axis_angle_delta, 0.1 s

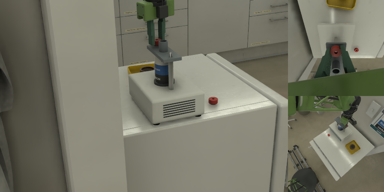R 976 -151 192, 0 0 -100, -100 -2 0, 27. Base. Camera 1713 962 627, -47 -78 -42, -84 54 -4

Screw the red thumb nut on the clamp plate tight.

position: 0.0 0.0 0.0; rotation: 0.00 0.00 -1.00 2.5; gripper: 1.7
base: 0.0 0.0 0.0
